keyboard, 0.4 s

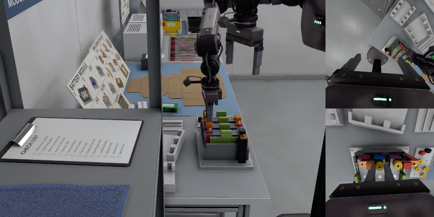R 167 679 1370, 0 100 0, -3 0 100, 25. L 234 391 1136, 0 100 0, -51 0 86, 110. Base. Camera 829, -1 42 91, 100 2 0

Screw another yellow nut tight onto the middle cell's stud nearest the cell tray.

R> f1 e51 x9
